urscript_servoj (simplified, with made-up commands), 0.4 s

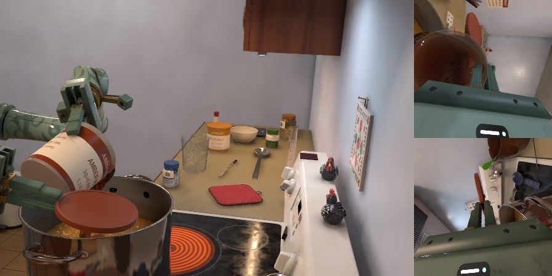R joints 123 70 -106 122 53 -50 -9, 578 -281 360, 95 20 -26, -26 -4 -97, 9. L joints 87 6 -47 83 -119 66 56, 544 -135 423, 29 -91 -28, -10 -33 94, 9. Torso joints 370. Base. Camera 914 -835 635, -17 95 -27, 98 19 4
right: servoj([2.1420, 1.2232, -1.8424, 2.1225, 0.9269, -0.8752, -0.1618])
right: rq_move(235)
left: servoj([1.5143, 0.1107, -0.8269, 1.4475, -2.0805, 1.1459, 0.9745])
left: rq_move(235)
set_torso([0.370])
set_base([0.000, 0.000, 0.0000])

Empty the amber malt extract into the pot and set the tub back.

right: servoj([2.1440, 1.2238, -1.8414, 2.1251, 0.9283, -0.8784, -0.1607])
right: rq_move(255)
left: servoj([1.4013, 0.1275, -0.7169, 1.5002, -2.0303, 1.0553, 1.0147])
left: rq_move(255)
set_base([0.000, 0.000, 0.0001])
